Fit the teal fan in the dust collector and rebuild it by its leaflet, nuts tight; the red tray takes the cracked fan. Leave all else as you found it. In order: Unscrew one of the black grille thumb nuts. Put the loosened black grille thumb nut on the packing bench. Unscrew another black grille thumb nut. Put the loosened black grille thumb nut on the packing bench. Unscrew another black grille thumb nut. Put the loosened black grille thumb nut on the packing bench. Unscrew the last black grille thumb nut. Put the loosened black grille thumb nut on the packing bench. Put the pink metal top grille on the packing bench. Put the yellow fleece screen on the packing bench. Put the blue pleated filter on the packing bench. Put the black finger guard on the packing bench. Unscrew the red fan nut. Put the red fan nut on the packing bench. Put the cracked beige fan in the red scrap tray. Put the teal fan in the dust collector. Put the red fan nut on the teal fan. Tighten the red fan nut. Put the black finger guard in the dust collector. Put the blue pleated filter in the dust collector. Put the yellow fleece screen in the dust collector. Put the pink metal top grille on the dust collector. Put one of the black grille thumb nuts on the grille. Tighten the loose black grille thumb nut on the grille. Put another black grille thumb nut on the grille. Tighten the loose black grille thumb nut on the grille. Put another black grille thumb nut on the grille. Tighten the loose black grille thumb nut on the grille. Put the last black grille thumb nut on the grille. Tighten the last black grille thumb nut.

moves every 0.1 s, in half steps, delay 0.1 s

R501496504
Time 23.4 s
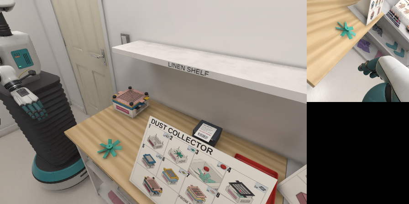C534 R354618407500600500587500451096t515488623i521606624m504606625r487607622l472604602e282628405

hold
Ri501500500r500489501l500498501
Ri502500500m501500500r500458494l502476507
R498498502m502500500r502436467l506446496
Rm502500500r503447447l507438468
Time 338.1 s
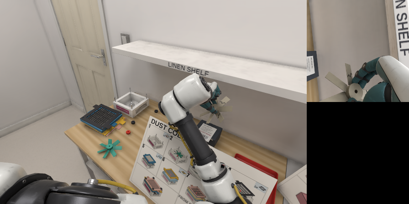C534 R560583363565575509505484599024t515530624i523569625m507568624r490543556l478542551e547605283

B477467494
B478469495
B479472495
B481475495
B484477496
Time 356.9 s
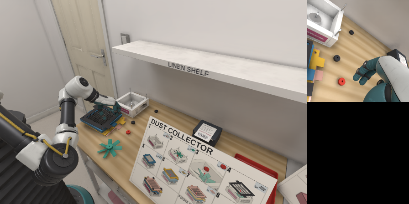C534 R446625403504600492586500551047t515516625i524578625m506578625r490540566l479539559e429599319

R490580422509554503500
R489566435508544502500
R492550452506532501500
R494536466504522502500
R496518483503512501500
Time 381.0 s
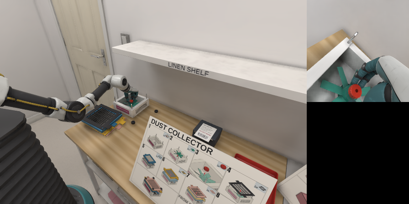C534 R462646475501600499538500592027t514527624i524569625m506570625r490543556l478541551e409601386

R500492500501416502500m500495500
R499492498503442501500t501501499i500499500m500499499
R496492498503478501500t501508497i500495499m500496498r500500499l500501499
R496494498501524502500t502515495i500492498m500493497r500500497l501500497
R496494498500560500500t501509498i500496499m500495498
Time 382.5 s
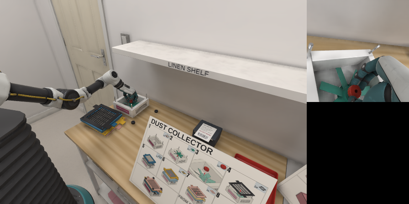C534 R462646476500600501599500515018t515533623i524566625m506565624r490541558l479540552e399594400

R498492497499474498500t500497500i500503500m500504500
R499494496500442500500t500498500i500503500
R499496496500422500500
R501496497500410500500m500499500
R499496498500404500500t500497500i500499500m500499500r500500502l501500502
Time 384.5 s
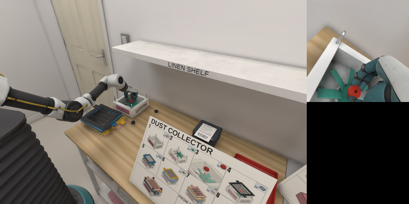C534 R462645476500600501573500568017t515533623i524565625m506565625r490540560l479540554e406602388

R497494499499596498500
R497494499499590498500t502517494i498490497m500490496r500500498l500501499
R497494499499560498500t501507498i499496499m500497499r500500499l500500499
R497494499499522498500t500499500i500501500m500501500r500500501l500500501
R498494497500478500500t500498500i500503500m500503500
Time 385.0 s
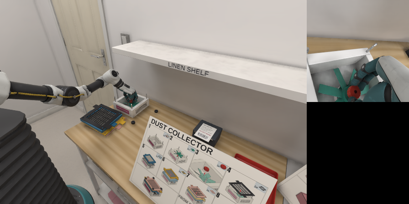C534 R462645476500600500600500506018t515531624i524565625m506565625r490541557l478540552e399591403

R498494497500444500500t500496500i500505500m500505500r500500501
R498496497500424500500
R498496497500412500500
R499496496500404500500t500497500i500500501r500500502l500500502
R501496497502402499500i500499500r500500503l500500503
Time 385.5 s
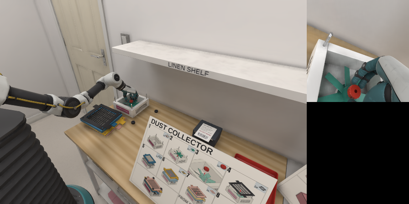C534 R462645476500600499581500559028t515527624i524570625m506570625r490541559l478540554e402600393

R499494498501404502500t500497501i500499500r500500504l500500503
R499496498501404502500t500503501i500494500m500495500r500499506l501499505
R500494500501408502500
R502494499501412502500t500505500i500495500m500495500
R499494498501438502500t500502499i499498499m500500499
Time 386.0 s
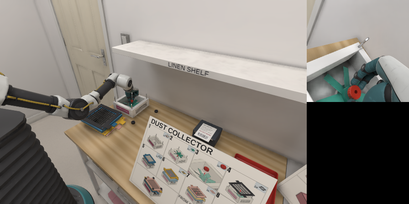C534 R462645476501600500510500599023t515528625i524566626m506566625r490540566l479539560e414598386

R498494497501470502500t500507498i499496499m500497499r500500498l500500499
R495496496500514500500t501516495i498491497m500494497r500500497l500500497
R495494496500554500500t501516495m500493497l501500497
R496496498500580500500t502516495i499490497m500492497r500500497
R496496498500590500500t503517495i499489497m500490497r500500497l501501497
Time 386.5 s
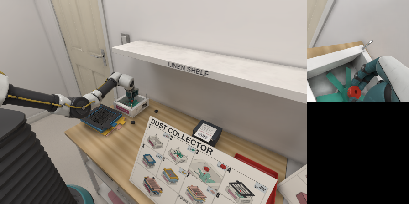C534 R462645476500600500513500599018t514532623i524565625m506566625r490540564l479539557e416596387

R496494498500594500500t504519493i498487496m499489496
R497494499502598499500t504521492m499488495r500500497
R497496499499600498500i497486495r500500497l500500498
R496494501499600498500l500500498
R496494501499594498500m500489496r500501497l500500498
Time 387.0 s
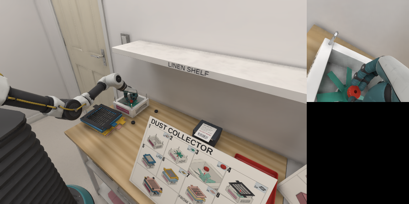C534 R462645476499600500583500555017t516532623i524564625m506564624r491540559l479540554e403601390

R497494499499588498500t502518494i498488497m500491497
R497494499499564498500t501508498i499495499m500496499r499500500
R496494498499530498500t500499500i500501500m500501500r500499502l500500501
Rt500498500i500503500m500503500
Rt500496500i500505500m500505500
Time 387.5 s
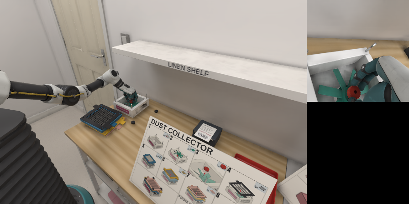C534 R462645476500600500600500505019t515531624i524565626m506565625r490540558l479540553e399590403

hold
Rm500501500
Rt500497500r500500502l500500502
R499496498500488500500t500497500m501500500l501498503
R499498498501458502500m500501500
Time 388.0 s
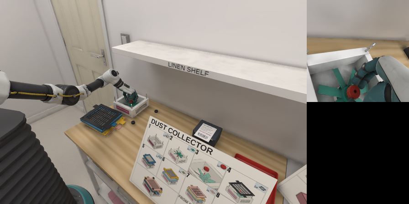C534 R462645476500600500600500505027t515527624i524570626m506569625r491540560l479540554e399590403

R499498496501432502500r500500502l500499503
R499498496500416500500t500499501l500500502
R501496497500408500500r500500502
R501496497500404500500r499500502l500500501
R501496497503402501500
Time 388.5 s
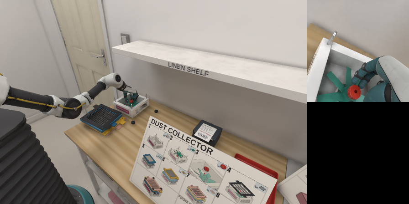C534 R462646476500600499581501559030t515524624i524570626m506570625r491540563l479538558e403600391

R499496498503404501500t500505500i499495500m501497501r499501502l500501502
R499496498501408502500t500506500i499494500m501496501r500501502l500501501
R500494500501410502500t500506499i500494499m500495500
R499494498501424502500t500502499i500498499
R498494497501454502500t501508497i499494498m500496498r500500499
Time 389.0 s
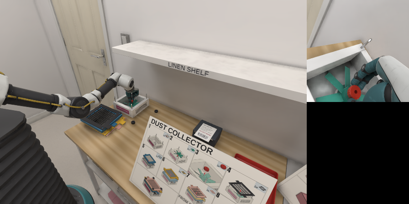C534 R463646476500600500510500599022t515529625i524566626m507566626r490540566l479539559e415596387

R496494498501492502500t502517495i498491498m500493497r500500497l501500497
R496494498500536500500t502520493i499489497m500492496
R496494498500568500500t501516495i499491497m500493497r500500497
R496494498500586500500i499491497r500500497l501500497
R496494498500592500500t502517495i498490497m499491497
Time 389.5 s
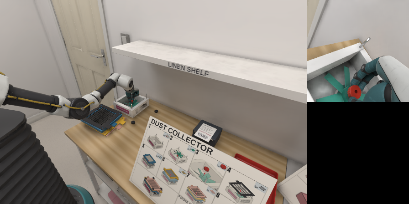C534 R462646476500600500521500598018t514532623i524564625m507565625r490540563l479539557e415597386

R496494501500596500500t503520493i498488496m499490496r500500497
R496494501499598498500t503522492i498487496m499489495r500500497l500500498
R496494501499600498500l500500498
R497494499499596498500t504522492i497487496m500488495r500501497
R497494499499592498500l500501498
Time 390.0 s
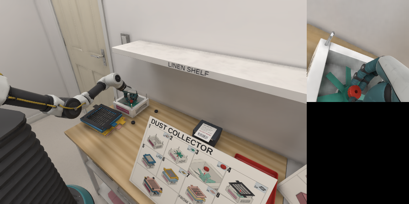C534 R462646476499600501588501548017t514532624i525564625m506564624r490540559l479539553e402600392

R497492499499578498500t502515495i498491497m500493497r500501499l500501499
R497492499499548498500t500504499i500498500m500499500r500499501l500500501
R497494499499510498500t499499500i501501500m500502500
R498494497499468498500t500497500i501504500m500504500
R498494497500438500500t500496500i501505500m500504500
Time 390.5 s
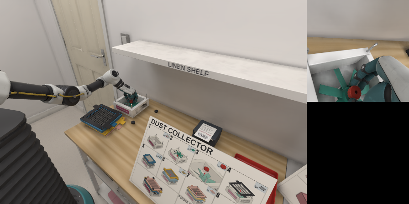C534 R462646476500600500600500507020t514530624i524565626m506565625r491540558l479540553e399590403

R499496496500422500500
R499496496500412500500t500497500i500502500m500501500r500500502l500500501
R498498497500404500500t501497500i499501500l500499504
R499496498500402500500m500501500r500501504
R501496497501404502500r500500504l500500503
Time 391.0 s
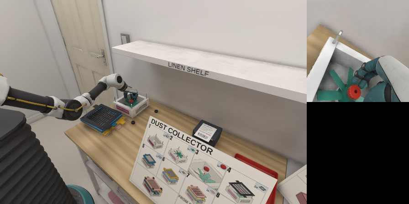C534 R462646476500600499566500575029t514525624i525569625m506569625r491540560l478539555e404601390

R501496497501406502500t501504501i499495500m500496501r500500505l501500503
R499494498501410502500t500504500
R499494498501416502500t500504500i500495500
R497494499501444502500t500501500i500499500m500499500
R496496498501478502500t501506499i500496499m500497498l500501500
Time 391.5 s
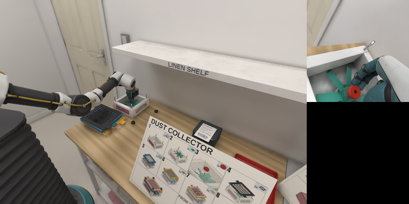C534 R463645476501600500495500600022t515528624i524566626m506566626r491540566l479539559e417595388

R495496496501524502500t501515496i499492498m500493497r500500498l500501498
R498496497501560502500t502518494i499491497m500491496r500500497
R496496498500582500500t502517495i498490497l501500497
R494496499500590500500t503518494i498489497m499490496r500500497
R496496501499594498500t503521492i498488496m499488495r500500497l501500498
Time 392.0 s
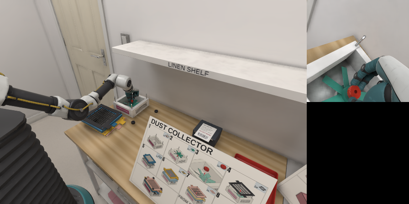C534 R462646476499600500532500595018t515532624i524564625m507564625r491540563l479539557e413599386

R496496501499598498500l500500498
R496494501499600498500r499500497l500500498
R496494501499598498500m500489496l500500498
R497494499499592498500r500501497l500501498
R497494499499586498500t502518494i498490497m500491497
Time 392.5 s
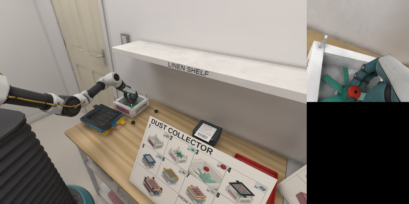C534 R462646476499600500593500538017t515532623i524564625m506564625r490540559l479540554e401599394

R497494499499556498500t501507498i499496499m500497499r500501500l501500500
Rt500499500i500501500m500501500r500499502l500499501
R498494497500480500500t501497500i500503500m500503500
R498494497500446500500t501496500i500505500m500505500
R498496497500426500500
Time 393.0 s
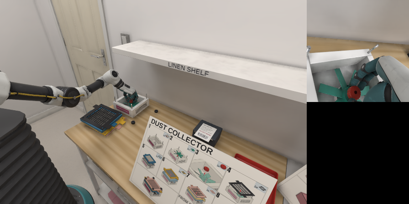C534 R462646476500600500599500516022t515529624i524566625m506566625r491539560l479539554e399592402

R498496497500414500500t500497500m500502500r500500501l501500501
R498498497500406500500t500498500m500501500r500501503l500500502
R501496497500402500500t500498500i500501500r500501504
R501496497501402502500l500500502
R501496497501404502500t500503501i499496500m500495500r499500504l500500504
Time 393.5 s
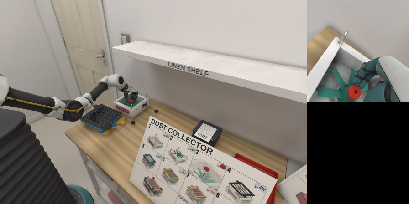C534 R462645476500600499558500582029t515525624i524569625m506569625r491540563l478539555e406602388

R499496498501408502500
R500494500501412502500
R499494498501434502500t500505500i500496500m500499500
R498494497501466502500t500504499i500498500m500498500
R495496496501510502500t501512496i499494498m500495498r500501498l501500498
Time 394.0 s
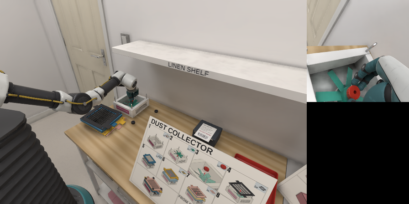C534 R463646476500600500491500600021t515529625i524566626m506565625r490540566l478539559e418593389

R496496498500552500500t502519493i499491497m500491496r500500497
R496496498500578500500t502520493i499490497m499490496l501501497
R494494499500590500500t503521492i499489496m499489495r500500497
R496494501500594500500r500500497l501500498
R496494501500598500500t503522492i498487496m500488495l500500498
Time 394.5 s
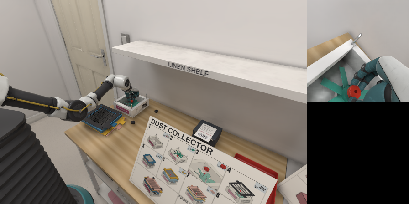C534 R462646476499600500543500590017t515532623i524565625m506564625r490540563l479540556e412600386

R496494501499600498500r500500497l500500498
R496494501499598498500
R497494502499594498500r500501497l500501498
R497494502499590498500t503521493i498489497m500489496
R496492501499568498500t502511497i499495498m500495498r500500499l500500499
